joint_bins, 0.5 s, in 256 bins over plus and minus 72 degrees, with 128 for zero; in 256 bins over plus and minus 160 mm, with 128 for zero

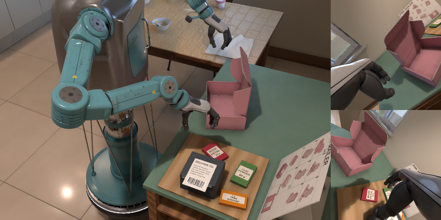R joints 53 81 -65 130 48 -47 41, 422 -293 966, 7 2 -100, 94 34 7, 70, tips 15 4 125, 22 89 126, 4 89 126. L joints 57 56 -63 136 35 -81 62, 432 185 991, 7 -1 -100, -98 18 -7, 22, tips 16 -28 124, 21 -66 125, 5 -65 125. Torso joints 345. Base. Camera 518 -1133 1780, -18 73 -66, 97 22 -2

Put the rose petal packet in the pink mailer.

128 128 128 128 128 127 129 187 128 128 128 128 128 128 128 128 128 128 129 128 128 128 129 128 58 128 128 128 128 128 128 128 128 128 128 147 55 142
